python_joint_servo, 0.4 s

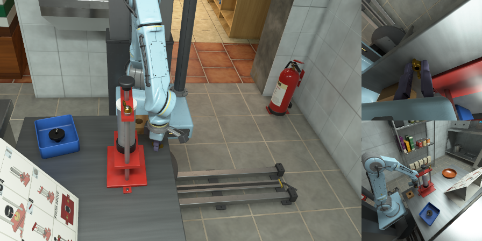R joints 14 16 20 131 -19 40 114, 413 24 14, 0 1 -100, 93 -36 0, 17. Torso joints 360. Camera 1186 -103 804, -74 19 -65, 16 98 11
arm.servo_j([0.239, 0.274, 0.350, 2.291, -0.328, 0.694, 1.987])
arm.gripper.move(0.017)
torso.move(0.360)

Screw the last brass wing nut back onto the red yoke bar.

arm.servo_j([0.246, 0.253, 0.356, 2.282, -0.322, 0.727, 1.963])
arm.gripper.move(0.000)
